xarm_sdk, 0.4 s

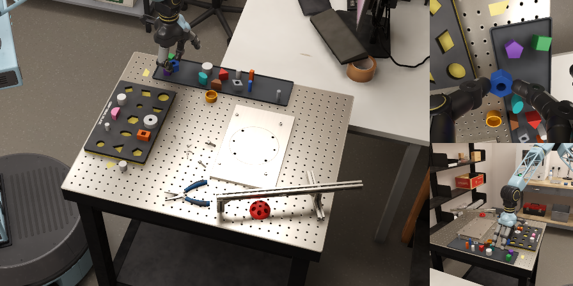R 633 -104 974, 3 2 -100, 72 69 4, 26, tips 0 -26 176, 30 99 174, 0 23 178, -30 100 175. Base. Camera 283 -1594 2383, 20 61 -76, 95 -30 1
arm.set_servo_cartesian([633.0, -104.1, 973.5, 177.9, 0.7, 133.8])
arm.set_gripper_position(146)
arm.move_thumb(0.0, -26.0, 175.7)
arm.move_index(30.3, 99.0, 174.5)
arm.move_middle(0.0, 23.5, 177.9)
arm.move_ring(-30.3, 99.7, 174.5)
base.move(0.0, 0.0, 0.0)

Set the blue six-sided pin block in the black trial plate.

arm.set_servo_cartesian([555.7, -165.1, 973.5, 178.5, 0.1, 139.4])
arm.set_gripper_position(62)
arm.move_thumb(0.0, -18.2, 173.6)
arm.move_index(30.3, 94.1, 175.8)
arm.move_middle(0.0, 11.4, 173.9)
arm.move_ring(-30.3, 96.2, 175.7)
base.move(0.1, 0.0, 0.0)
